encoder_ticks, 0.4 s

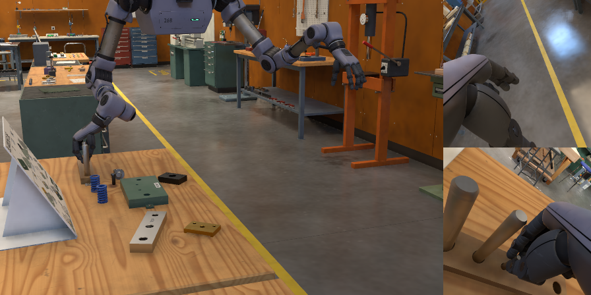R joints -16 19 95 -15 -95 116, 258 -492 58, 0 0 -100, -38 -92 0, 0, tips 15 40 124, 21 55 126, 5 54 125, -11 40 64, -27 38 58. L joints 26 26 93 25 -82 1, 593 425 293, 0 0 -100, -100 0 0, 96, tips 15 12 123, 26 -105 124, 5 -106 125, -16 -106 122, -40 -102 103. Torso joints 686. Base. Camera 2135 -991 571, -84 48 -25, 50 87 -1
1863,2267,3132,1879,968,3372,0,15,40,124,21,55,126,5,54,125,-11,40,64,-27,38,58,2343,2339,3108,2336,1118,2064,96,15,12,123,26,-105,124,5,-106,125,-16,-106,122,-40,-102,103,686,0,0,2048

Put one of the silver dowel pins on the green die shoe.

1852,2286,3187,1897,923,3367,1,16,47,122,21,50,124,5,51,124,-11,40,60,-27,38,54,2343,2339,3108,2336,1118,2064,96,15,12,123,26,-105,124,5,-106,125,-16,-106,122,-40,-102,103,686,0,0,2048
